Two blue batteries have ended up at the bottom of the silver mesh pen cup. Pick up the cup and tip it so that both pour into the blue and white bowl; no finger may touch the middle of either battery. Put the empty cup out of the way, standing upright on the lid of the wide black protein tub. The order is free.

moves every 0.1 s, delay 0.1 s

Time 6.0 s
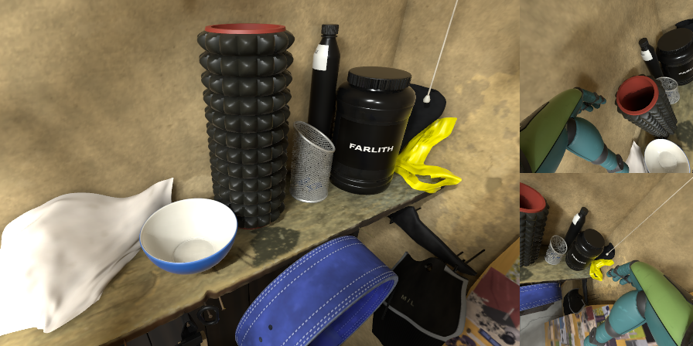C532 R561483306500600500517499599096t515488623i521606624m504606625r487607622l472604602e599487229 L474484343499600500483500401096t515512623i521394624m504394625r487393622l472396602e412486282

hold
R498506503502502502500t500502500i500499500r500497500l500498501
R495516507504504505500t500512503i500494502m500496500
R492525510506507507500t500502501i500498501m500497500
R489532514508509509500
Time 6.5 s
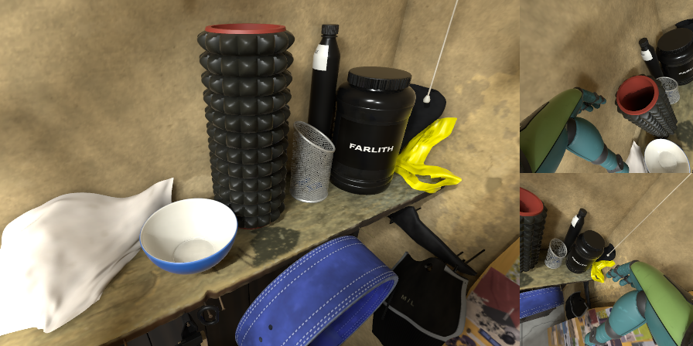C532 R558489309494600506523495597093t515495625i521602625m504604625r488604622l472602603e603489228 L474484343500600500483500401096t515512623i521394624m504394625r487393622l472396602e412486282

R487536516510510511500
R489536516510510512500e515511495
R489536516510511512500
R488536516511511511500
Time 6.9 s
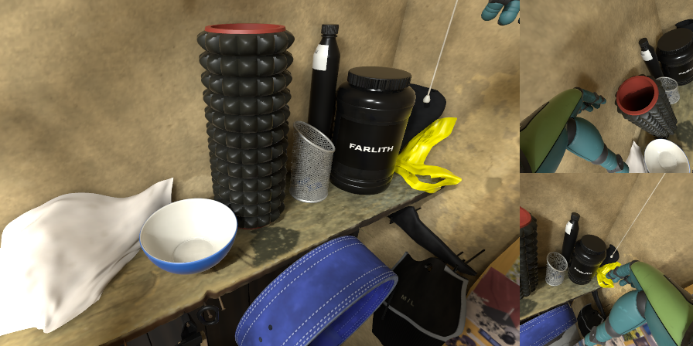C532 R552505317480595523539486591096t515491624i521602625m504603625r487604622l472602603e610494226 L474484343500600500483500401096t515512623i521394624m504394625r487393622l472396602e412486282

R488535516511510511500
R489536517510511512500
R489535516510511512500
R488535516510511512500
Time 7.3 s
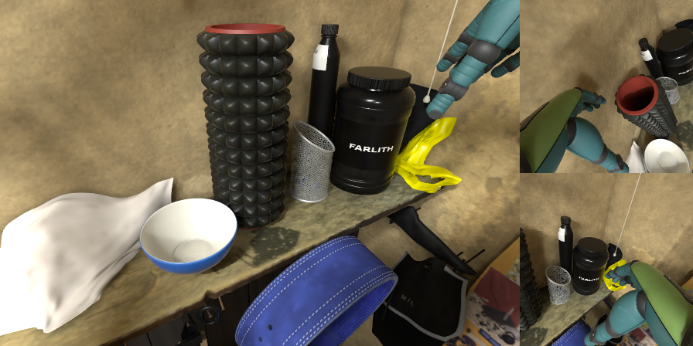C532 R547520325470586542556480581096t515491624i521602625m504603625r487604622l472602603e612498229 L474484343500600500483500401096t515512623i521394624m504394625r487393622l472396602e412486282

R488534517510511511500e495501514
R488534517510510511500e493501518
R489534517510510512500
R490534518510511512500
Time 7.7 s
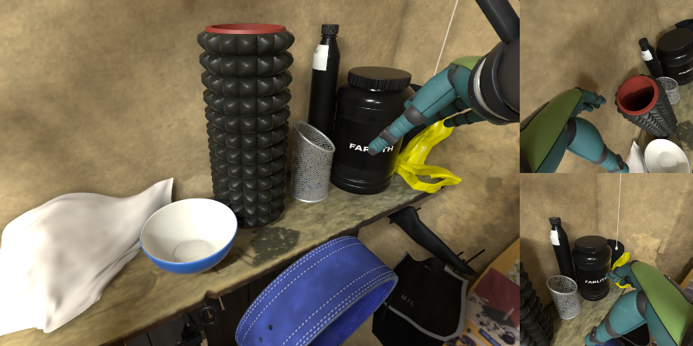C532 R541535333464572559571480568096t515491624i521602625m504603625r487604622l472602603e610499237 L474484343500600500483500401096t515512623i521394624m504394625r487393622l472396602e412486282

R489533518510511512500
R488533519511511512500
R490533519511511512500
R490533520510511512500e480518540
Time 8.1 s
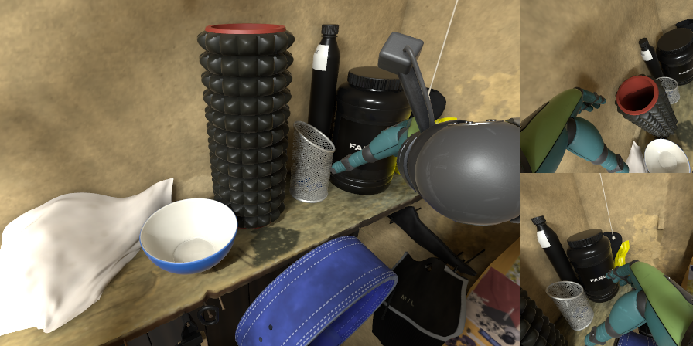C532 R537549342464555575584484552096t515491624i521602625m504603625r487604622l472602603e604505253 L474484343499600500483500401096t515512623i521394624m504394625r487393622l472396602e412486282

R490532520510511511500
R490530520511511511500
R491529520510511511500
R492526519509510510500
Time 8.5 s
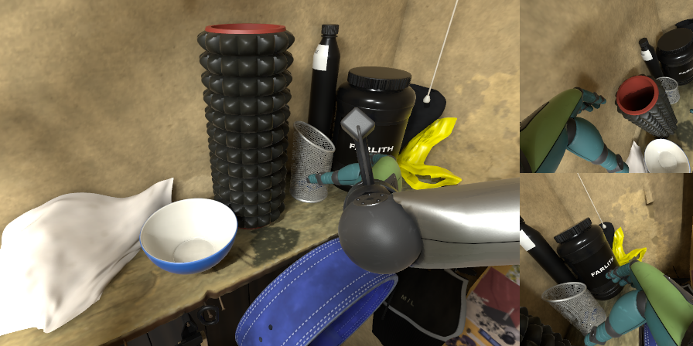C532 R532561351469536588593492536096t515491624i521602625m504603625r487604622l472602603e594516270 L474484343499600500483500401096t515512623i521394624m504394625r487393622l472396602e412486282

R493522516508508509500
R495518514507506507500
R497512509504505505500
hold
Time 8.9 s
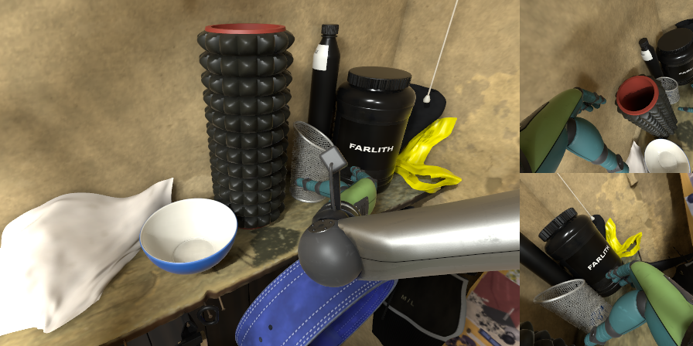C532 R530569357475524594597500526096t515491624i521602625m504603625r487604622l472602603e588526278 L474484343499600500483500401096t515512623i521394624m504394625r487393622l472396602e412486282

R500500501
hold
R500500500
hold
R500501502
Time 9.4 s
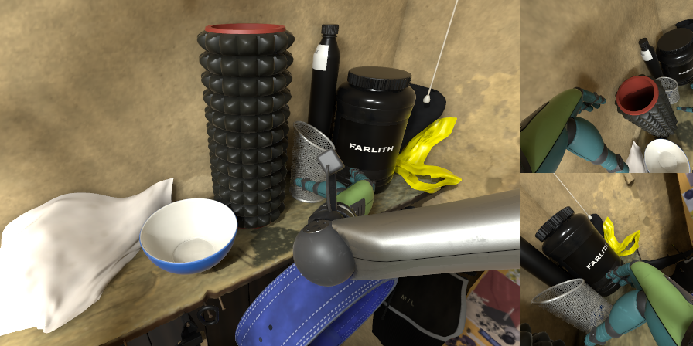C532 R530569358475524594597500525096t515491624i521602625m504603625r487604622l472602603e588526279 L474484343500600500483500401096t515512623i521394624m504394625r487393622l472396602e412486282

R498503514
R496506525
R494506530
R494505529
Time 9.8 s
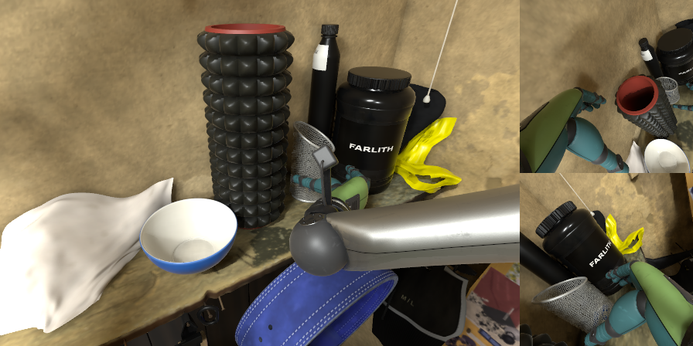C532 R529571365475524594597500525096t515491624i521602625m504603625r487604622l472602603e584529281 L474484343500600500483500401096t515512623i521394624m504394625r487393622l472396602e412486282

R494504526
R495503523e487504506
R496502518
R497501513
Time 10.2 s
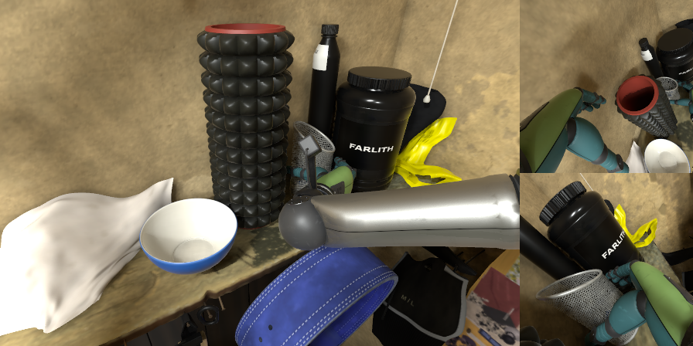C532 R527572376475524594597500525096t515491624i521602625m504603625r487604622l472602603e578531284 L474484343499600500483500401096t515512623i521394624m504394625r487393622l472396602e412486282

R498501506
hold
hold
Rt500505500i500502499m500497500r500497500
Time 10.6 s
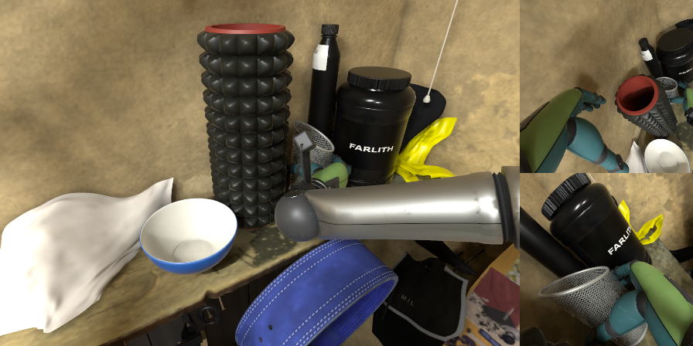C532 R526572379475524594597500525096t515491624i521602625m504603625r487604622l472602603e577532285 L474484343499600500483500401096t515512623i521394624m504394625r487393622l472396602e412486282

Rt500510500m500491500r500491500l500496502
Rt500512500m500488500r500488500l500493503
Rt500501501i500501500m500501500r500497500l500496502
Rt500512502i500494501m500502500
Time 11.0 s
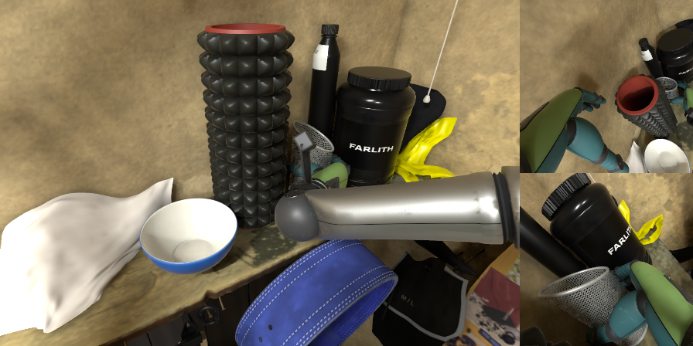C532 R526572379475524594597500525087t515497624i521602625m504595625r487595622l472597606e578532285 L474484343500600500483500401096t515512623i521394624m504394625r487393622l472396602e412486282

Rt501525502i500488503m500498500r500502500
R501498499t501531500i500487503m500494500r500496500
R502492495t501528500i500487503m500493500r500493501
R505486489500500501500t501529499i499483503m500492500l501499501
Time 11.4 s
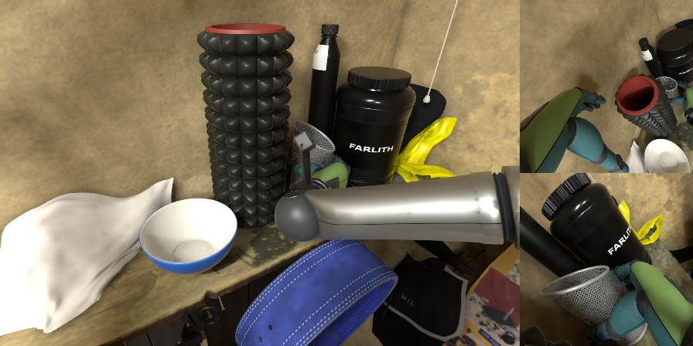C532 R526572378475525594597500525085t515500625i521601626m504597625r487597621l472597606e578531284 L474484343500600500483500401096t515512623i521394624m504394625r487393622l472396602e412486282

R510483479499500502500i499484503m500493500
R515482471498499505500
R523480467495499509500t502530499i500487502
R528479466493500512500
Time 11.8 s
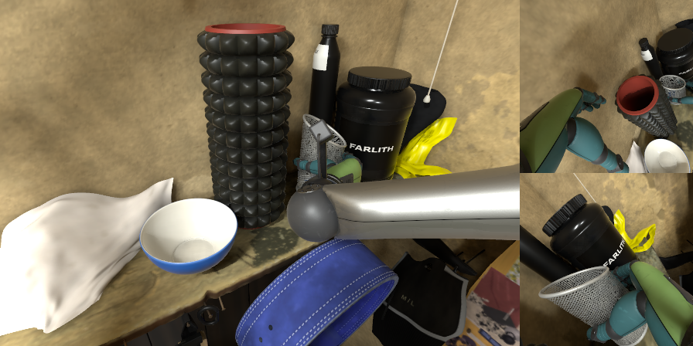C532 R531565368473525593596506526084t515499625i520599626m504596625r487596622l473596606e590525277 L474484343500600500483500401096t515512623i521394624m504394625r487393622l472396602e412486282

R527479468492500514500
R522479469491499515500e537489467
R513480470491498516500e530490469
R503482470491499516500
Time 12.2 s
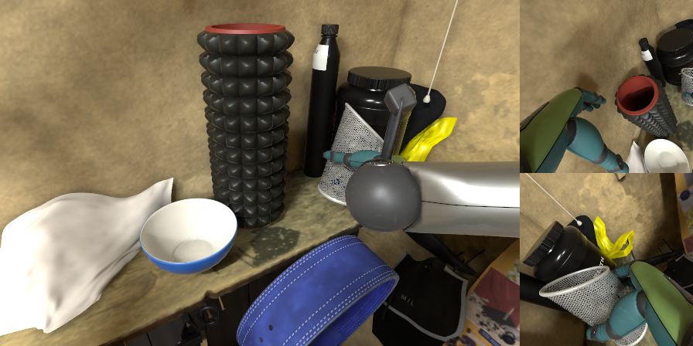C532 R542556354467530589592530524083t516500625i520598626m504596625r487596622l473596606e606520263 L474484343500600500483500401096t515512623i521394624m504394625r487393622l472396602e412486282

R491484470490499515500
R478486469490499515500
R468490469491499514500
R461493470492499512500t500529499i500488502
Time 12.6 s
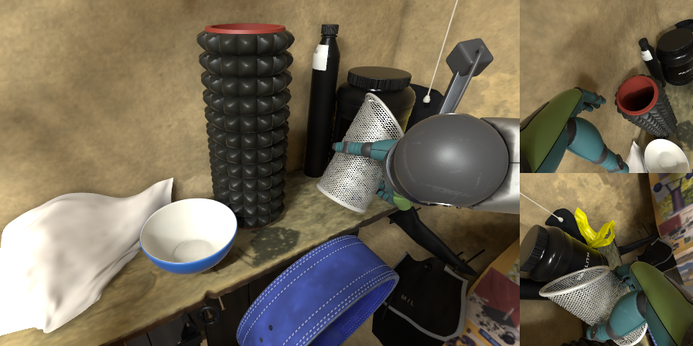C532 R535549340458534584582553520083t516500625i520598626m504596625r487596622l473596606e608517259 L474484343500600500483500401096t515512623i521394624m504394625r487393622l472396602e412486282

R456495473493499511500e480488511
R454496475493499511500e475488513
R453497478493499510500
R452499479492499510500
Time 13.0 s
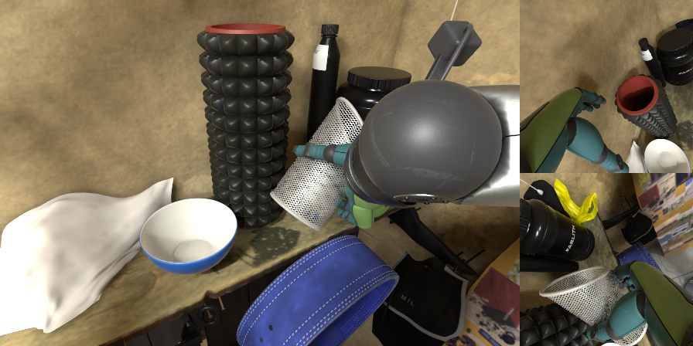C532 R516547328451535580572568514083t515500625i520598626m504597625r487597622l473596606e598513265 L474484343499600500483500401096t515512623i521394624m504394625r487393622l472396602e412486282

R451500482492499511500
R451501484493499511500
R451503487492498511500
R451505490491498512500
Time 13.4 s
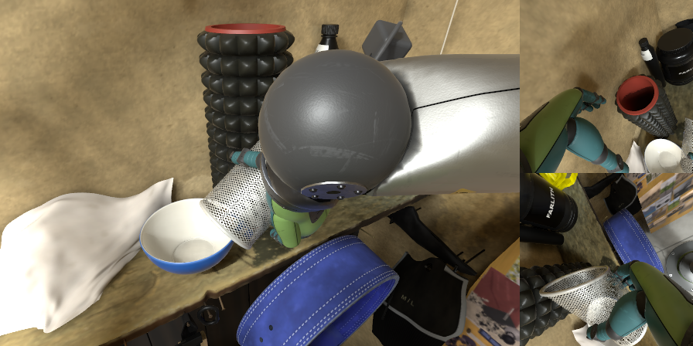C532 R494548320445536575560580506083t515500625i520598626m504597625r487597622l473596606e584512273 L474484343499600500483500401096t515512623i521394624m504394625r487393622l472396602e412486282

R452506494491498513500t499529499r501495500
R455508497492498512500
R459509500492498511500e475510513
R462509503493498510500r501493501e478503507
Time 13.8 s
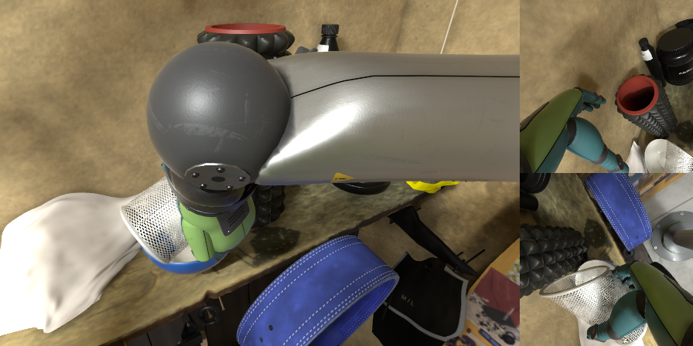C532 R473551317437534569544590496083t514500625i521598626m504597625r488597621l473596606e572516280 L474484343499600500483500401096t515512623i521394624m504394625r487393622l472396602e412486282

R468509504494498508500e481493501
R473509504495498507500e483488497
R477508504496499506500e485488496
R482506503497499505500e488491497
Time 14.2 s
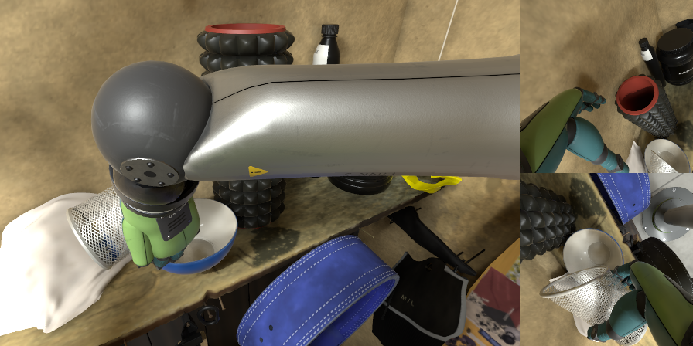C532 R459555319431533565533594488083t514500625i521598626m504597625r488597622l473596606e563513280 L474484343499600500483500401096t515512623i521394624m504394625r487393622l472396602e412486282

R491503502e494496498
Re499499499
R501500500
hold
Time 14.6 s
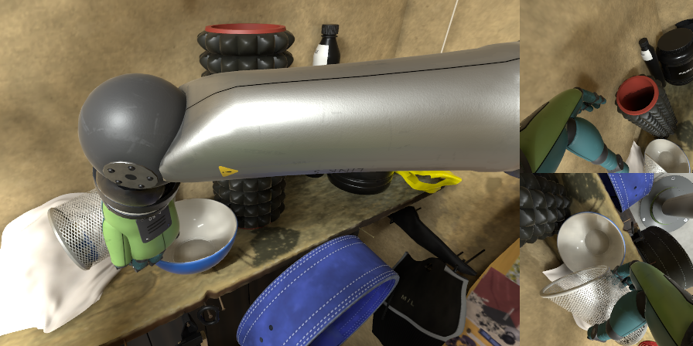C532 R455556320430531564530594487083t514500625i521598626m504597625r488597622l473596606e561511279 L474484343499600500483500401096t515512623i521394624m504394625r487393622l472396602e412486282

R501500500499500501500
R502500501496500505500
R504501503494500508500
R504501503493500509500
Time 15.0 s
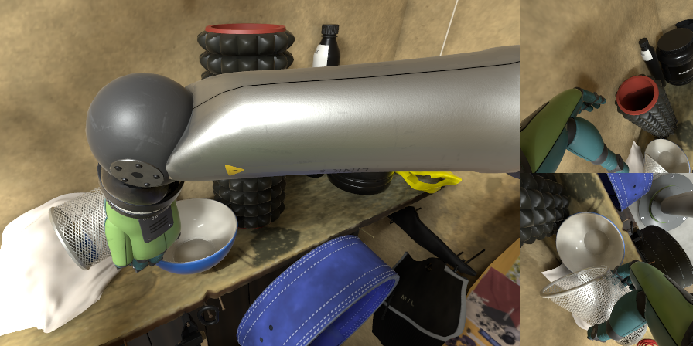C532 R456556320428530562526595483083t514500625i521598626m504597625r488597622l473596606e565514281 L474484343500600500483500401096t515512623i521394624m504394625r487393622l472396602e412486282

R504501503493500510500t501529499r500494501e516508501
R504501503493500510500e516504498
R505501503493500510500e516509501
R504501503492499510500e515516504
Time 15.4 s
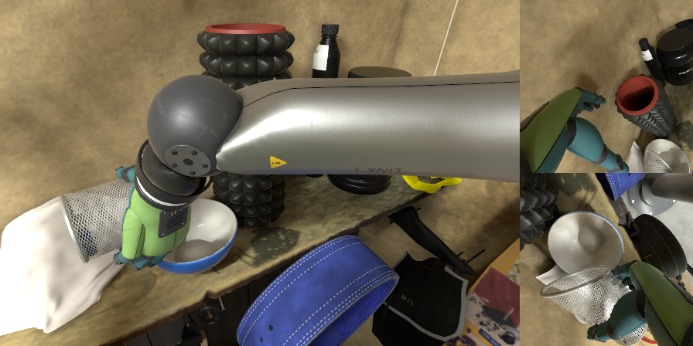C532 R458557321424526560512596473083t515500625i521598626m504597625r488597622l473596606e571518281 L474484343500600500483500401096t515512623i521394624m504394625r487393622l472396602e412486282

R504501503493499510500
R504501503493500510500
R505502503493500510500
R505502504493500510500
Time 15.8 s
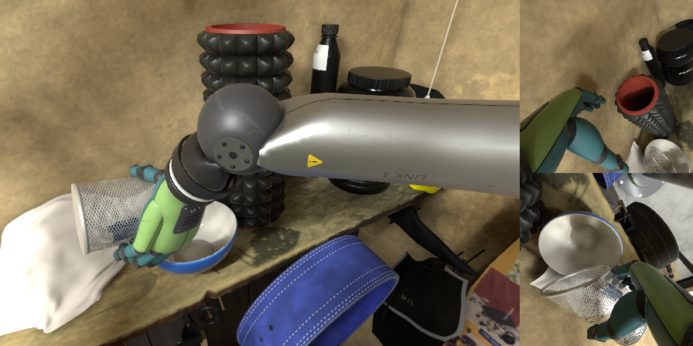C532 R459557322420521557498593463083t515500625i521598626m504597625r487597622l473596606e578527283 L474484343500600500483500401096t515512623i521394624m504394625r487393622l472396602e412486282

R504502504493500509500
R502501502496500505500
hold
hold
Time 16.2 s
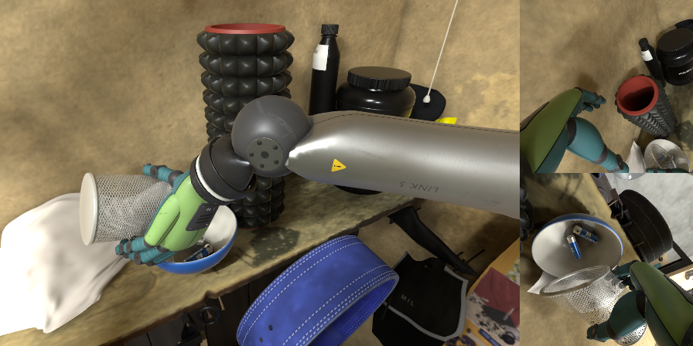C532 R461558324418517555488589456083t515500625i521598626m504597625r487597622l473596606e581532284 L474484343500600500483500401096t515512623i521394624m504394625r487393622l472396602e412486282

hold
hold
hold
hold
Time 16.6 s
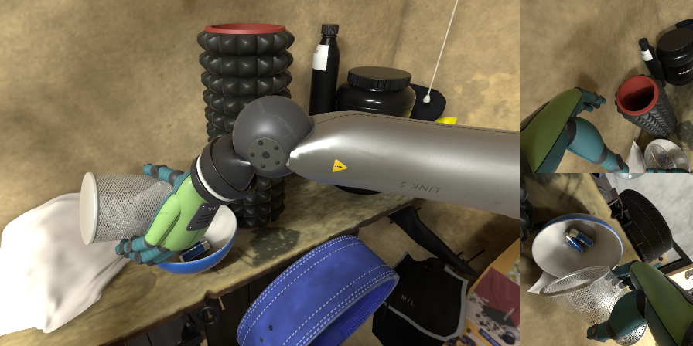C532 R461558324418517555488589456083t515500625i521598626m504597625r487597622l473596606e581532284 L474484343500600500483500401096t515512623i521394624m504394625r487393622l472396602e412486282

R503490497501500499500
R508479494502500497500
R518473490505501492500
R526473487507501488500
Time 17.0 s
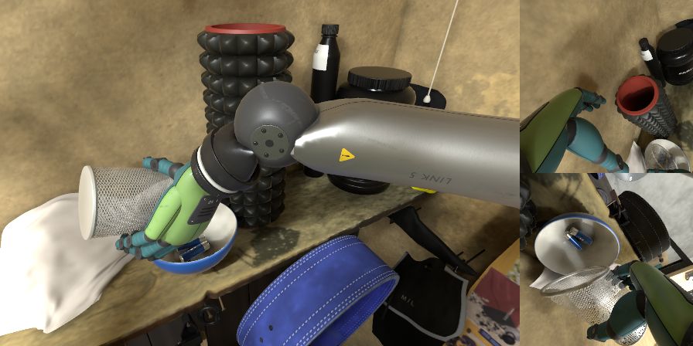C532 R463552322419518556491590458083t515500625i521598626m504597625r487597622l473596606e583526281 L474484343500600500483500401096t515512623i521394624m504394625r487393622l472396602e412486282

R532474486509501486500
R535477488510501485500
R536479493510502485500
R536480498510501485500
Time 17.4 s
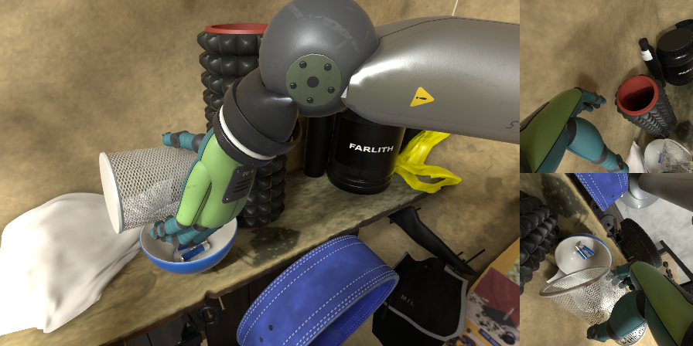C532 R478541316425527560511595471083t515500625i521598626m504597625r487597622l473596606e590513271 L474484343500600500483500401096t515512623i521394624m504394625r487393622l472396602e412486282

R536480505510501484500
R537479510510501484500
R537479514510500484500
R536480518510500484500
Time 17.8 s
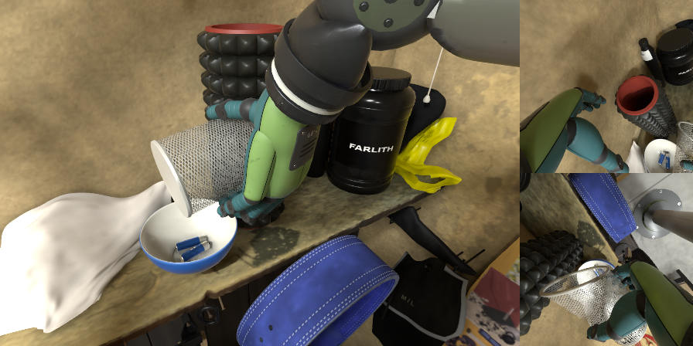C532 R494532319433534566533593486083t515500625i521598626m504597625r487597622l473596606e594506263 L474484343500600500483500401096t515512623i521394624m504394625r487393622l472396602e412486282

R536480522510501485500
R536480524510500485500t501528499i501489502r500494501e504489487
R536480525510500484500
R534480526510500484500
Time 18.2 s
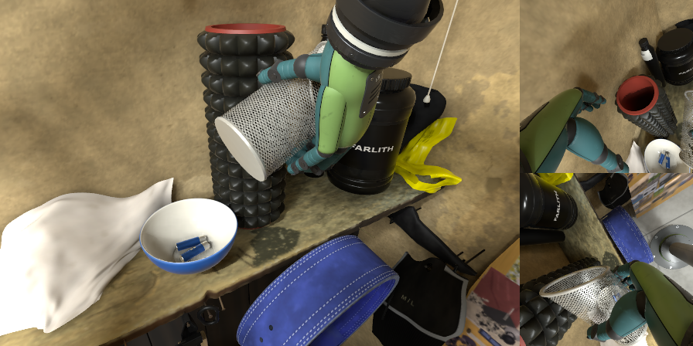C532 R509525327440538570551586498083t515500625i521599626m504597625r487597622l473596606e596503258 L474484343500600500483500401096t515512623i521394624m504394625r487393622l472396602e412486282

R533480528510501484500
R532481529511501485500
R530482530511500485500
R529482531511500485500
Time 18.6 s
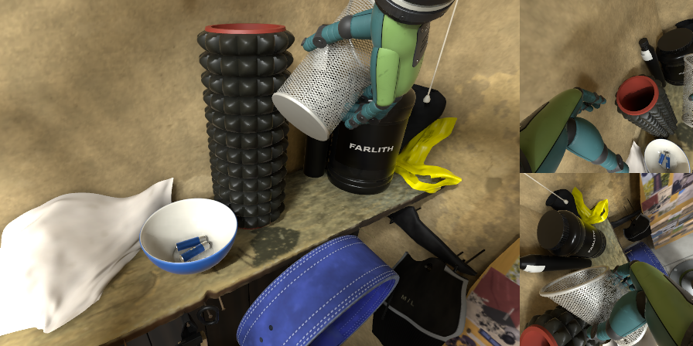C532 R526515341450540577572568511083t515500625i521599626m504597625r487597622l473596606e597501255 L474484343500600500483500401096t515512623i521394624m504394625r487393622l472396602e412486282

R526484533511501485500
R524485534511501485500e493496501
R523486535511501485500
R522486536511501485500
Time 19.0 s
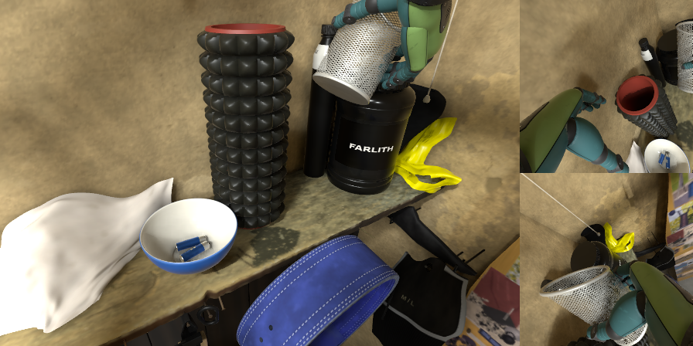C532 R538508356460538584586547520083t515500625i521599626m504597625r487597622l473596606e594499256 L474484343500600500483500401096t515512623i521394624m504394625r487393622l472396602e412486282

R521489537511501485500
R520490538511501485500
R519492539511501486500
R518495539510500487500
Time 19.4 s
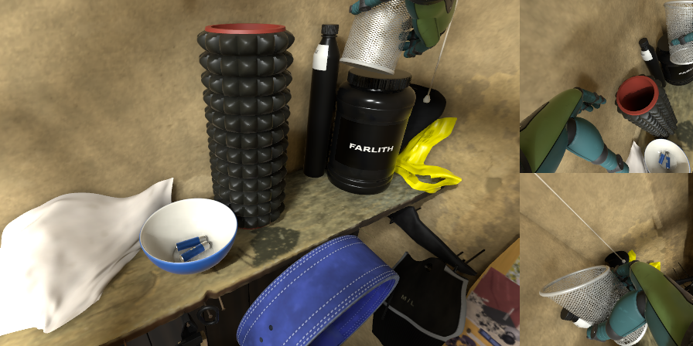C532 R548502372469532590594522524083t515500625i521599626m504597625r487597622l473596606e591501261 L474484343499600500483500401096t515512623i521394624m504394625r487393622l472396602e412486282

R516499537509500488500
R515503533508501491500
R512509526506501494500
R509514520503500496500
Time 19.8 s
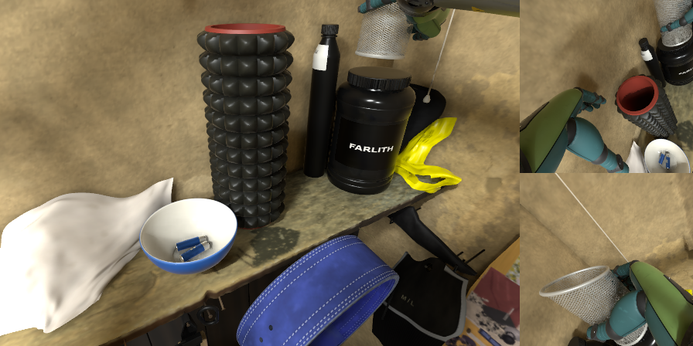C532 R556502388475526593597503525083t515500625i521599626m504597625r487597622l473596606e587506267 L474484343499600500483500401096t515512623i521394624m504394625r487393622l472396602e412486282

R505515512
R503516507501500500500
R502513503
R501511501e501501500
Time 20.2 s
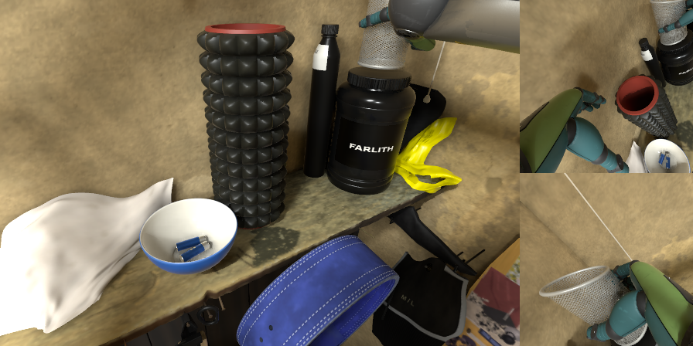C532 R558508393475525594597500525083t515500625i521599626m504597625r487597622l473596606e588509269 L474484343500600500483500401096t515512623i521394624m504394625r487393622l472396602e412486282

hold
hold
R499501500500500500500
hold
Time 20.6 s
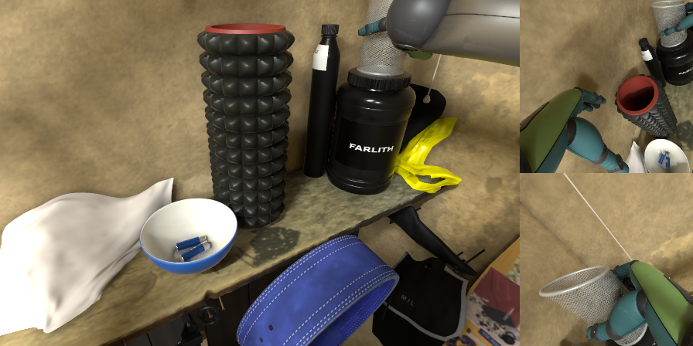C532 R558510393475524594597500525083t516500625i522599626m504597625r487597622l473596606e588509269 L474484343500600500483500401096t515512623i521394624m504394625r487393622l472396602e412486282

R500501500t499521501i500492502m500494501r500496500
Rt500507501i500497501m500498501r500499500
Rt500499500i500499500m500501500r500501500
Rt500499500i499500500l500501499
Rt500499500i500501500m500502499r500502500l500502499
Rt500499501i500502500m500503500r500503500l500503499
Rt500494499i500502499m500506500r500506500l500505498
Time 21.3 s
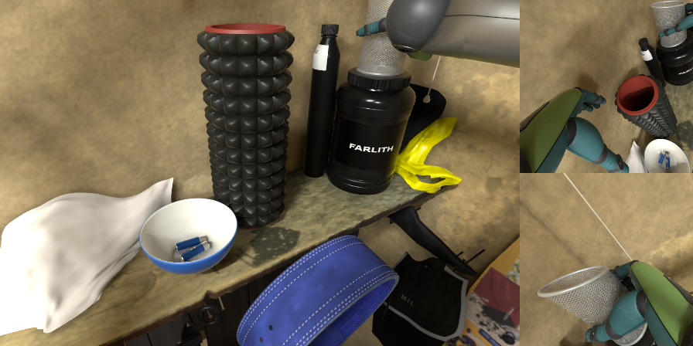C532 R558510393475524594597500525090t516496625i522602625m504600625r487600622l472599605e588509269 L474484343500600500483500401096t515512623i521394624m504394625r487393622l472396602e412486282

Rt499491498i500503499m500507500r500507500l500505497
Rt499492498i499504499l500504498
Ri499505498l499503498
R500500499t500499500i500502499
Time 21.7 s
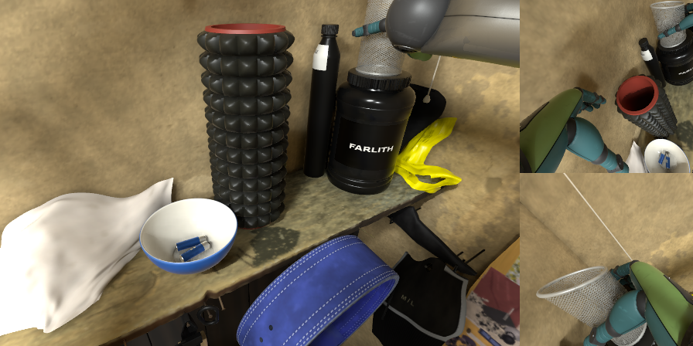C532 R558510393475524594597500525096t515486622i521606624m504606625r487607622l473602603e588509269 L474484343500600500483500401096t515512623i521394624m504394625r487393622l472396602e412486282

R502500491t500502501
R505499481
R508499471
R509499466
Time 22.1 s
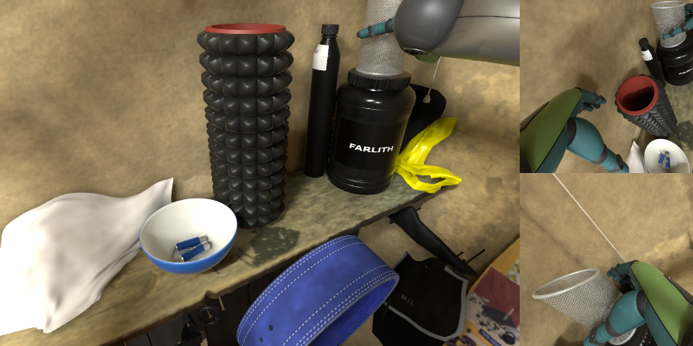C532 R560510385475524594597500525096t515488623i521606624m504606625r487607622l473601604e594507264 L474484343500600500483500401096t515512623i521394624m504394625r487393622l472396602e412486282

R510500464
R509500465
R508501468
R507500474
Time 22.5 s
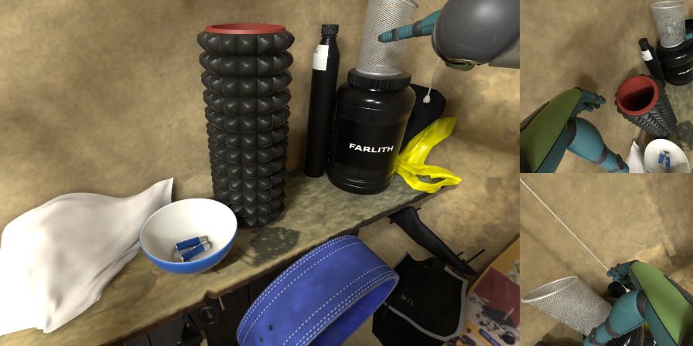C532 R564510370475524594597500525096t515488623i521606624m504606625r487607622l473601604e604505253 L474484343500600500483500401096t515512623i521394624m504394625r487393622l472396602e412486282

R504500485
Re501496495
hold
hold
